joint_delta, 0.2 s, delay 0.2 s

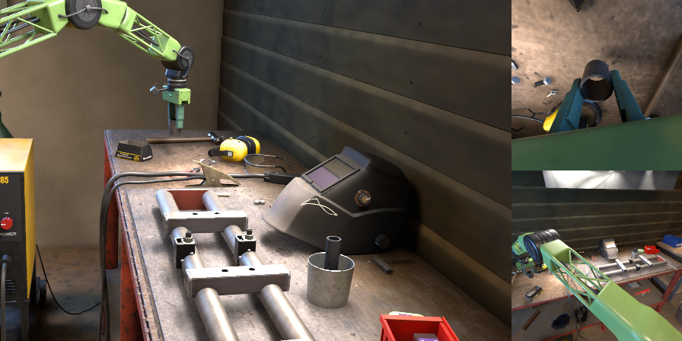R joints 2 66 50 0 64 15, 1145 -30 99, 1 0 -100, 28 96 0, 42. Torso joints 781. Base. Camera -524 -1531 561, 80 55 -26, 58 -81 7

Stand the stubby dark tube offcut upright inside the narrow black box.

R482419691503392364492 B500500500
